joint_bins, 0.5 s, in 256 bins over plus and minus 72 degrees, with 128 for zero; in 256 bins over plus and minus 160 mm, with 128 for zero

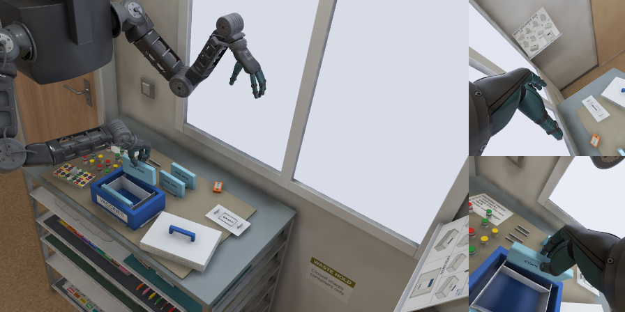R joints 38 28 -83 110 52 -52 -17, 287 70 191, 0 0 -100, -6 100 1, 13, tips 14 31 124, 25 58 126, 7 60 125, -10 42 56. L joints 37 18 7 114 19 -115 1, 546 342 525, 0 0 -100, -100 0 0, 96, tips 15 12 123, 21 -106 124, 4 -106 125, -13 -107 122. Torso joints 680. Base. Camera 1332 -798 1270, -45 66 -60, 77 63 11

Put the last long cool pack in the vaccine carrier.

128 130 128 127 130 130 125 0 129 128 128 128 128 128 128 128 128 128 129 128 128 128 128 128 128 128 128 255 128 128 128 128 128 128 128 128 128 128 128 128 128 128 128 128
